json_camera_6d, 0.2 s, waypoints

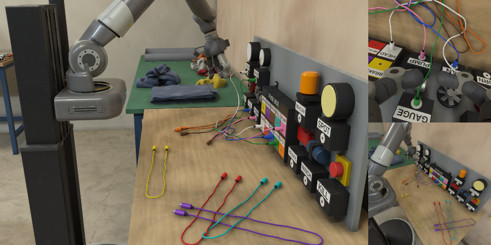R 179 -200 1654, 33 92 19, -19 -13 97, 16, tips 0 -21 158, 30 122 159, 0 19 160, -30 122 159. Base. Camera 573, -1 -95 -32
{"arm": {"position": [0.179, -0.200, 1.654], "rotation": [-0.923, 0.361, -0.132, -0.190, -0.130, 0.973], "gripper": 0.016, "thumb": [0.000, -0.021, 0.158], "index": [0.030, 0.122, 0.159], "middle": [0.000, 0.019, 0.160], "ring": [-0.030, 0.122, 0.159]}, "base": [0.000, 0.000, 0.000]}

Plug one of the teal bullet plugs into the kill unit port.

{"arm": {"position": [0.179, -0.180, 1.597], "rotation": [-0.934, 0.340, -0.110, -0.167, -0.144, 0.975], "gripper": 0.016, "thumb": [0.000, -0.021, 0.158], "index": [0.030, 0.125, 0.157], "middle": [0.000, 0.019, 0.160], "ring": [-0.030, 0.125, 0.156]}, "base": [0.000, 0.000, 0.000]}
